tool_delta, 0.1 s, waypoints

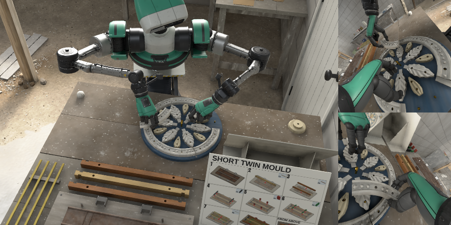R -65 1215 1067, 2 100 1, 44 1 -90, 29, tips 15 24 124, 24 68 125, 7 68 125, -11 43 56, -22 42 51. L 161 1230 1104, -2 100 3, 98 1 21, 54, tips 15 -12 124, 24 -81 125, 7 -81 125, -10 -40 66, -22 -39 60. Base. Camera 1309, 1 73 68, 100 -1 0

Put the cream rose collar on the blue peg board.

R556513501501501472486t503533488i498483494m499483493r500500500l501499500 L477556499499499481500t500500500i500500500m500500500r500500500l501499499 B500500500
